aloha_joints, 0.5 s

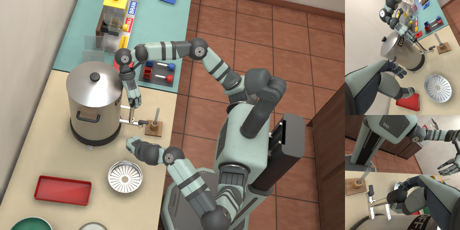R joints 128 13 36 61 -8 -89 -101, 520 -83 259, 0 0 -100, -62 78 0, 37, tips 13 14 105, 20 64 106, 5 64 105, -8 35 51. L joints 162 48 50 108 50 -37 -62, 448 185 341, 0 0 -100, -70 71 -1, 36, tips 13 -15 105, 20 -63 105, 5 -64 105, -9 -34 56. Torso joints 644. Base. Camera 392 804 1612, -3 -54 -84, -97 -19 15
[2.824, 0.831, 0.867, 1.889, 0.870, -0.652, -1.080, 0.44, 0.013, -0.015, 0.105, 0.020, -0.063, 0.105, 0.005, -0.064, 0.105, -0.009, -0.034, 0.056, 2.233, 0.224, 0.625, 1.066, -0.139, -1.560, -1.763, 0.46, 0.013, 0.014, 0.105, 0.020, 0.064, 0.106, 0.005, 0.064, 0.105, -0.008, 0.035, 0.051, 0.644, 0.000, 0.000, 0.000]

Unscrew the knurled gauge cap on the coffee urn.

[2.824, 0.831, 0.867, 1.889, 0.870, -0.652, -1.080, 0.45, 0.013, -0.015, 0.105, 0.020, -0.063, 0.105, 0.005, -0.064, 0.105, -0.009, -0.034, 0.055, 2.444, 0.433, 0.684, 1.521, 0.201, -0.910, -1.351, 0.46, 0.013, 0.014, 0.105, 0.020, 0.064, 0.106, 0.006, 0.065, 0.105, -0.008, 0.034, 0.055, 0.644, 0.000, 0.000, 0.000]
